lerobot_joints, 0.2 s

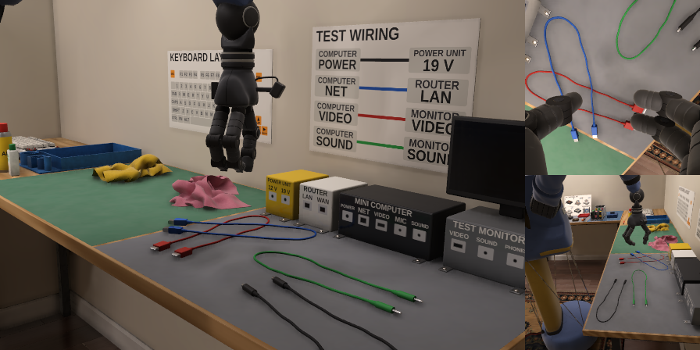R joints -29 134 20 133 -52 16 -29, 548 -373 158, 0 0 -100, -99 -14 0, 60, tips 0 -50 176, 15 33 162, -15 33 162. Torso joints 655. Base. Camera -323 -850 345, 88 43 -20, 44 -90 1
{"j1.pos": -28.5, "j2.pos": 134.4, "j3.pos": 20.3, "j4.pos": 133.5, "j5.pos": -52.4, "j6.pos": 16.3, "j7.pos": -29.5, "grip.pos": 39, "thumb_x.pos": 0.0, "thumb_y.pos": -49.9, "thumb_z.pos": 176.2, "index_x.pos": 15.2, "index_y.pos": 32.7, "index_z.pos": 161.7, "middle_x.pos": -15.2, "middle_y.pos": 32.7, "middle_z.pos": 161.7, "t1.pos": 655.2, "forward.pos": 0.0, "left.pos": 0.0, "turn_left.pos": 0.0}

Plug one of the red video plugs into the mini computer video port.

{"j1.pos": -30.4, "j2.pos": 134.9, "j3.pos": 20.2, "j4.pos": 135.9, "j5.pos": -50.2, "j6.pos": 12.9, "j7.pos": -44.3, "grip.pos": 27, "thumb_x.pos": 0.0, "thumb_y.pos": -37.9, "thumb_z.pos": 161.2, "index_x.pos": 15.2, "index_y.pos": 24.7, "index_z.pos": 159.7, "middle_x.pos": -15.2, "middle_y.pos": 24.7, "middle_z.pos": 159.7, "t1.pos": 655.3, "forward.pos": 0.0, "left.pos": 0.0, "turn_left.pos": 0.0}
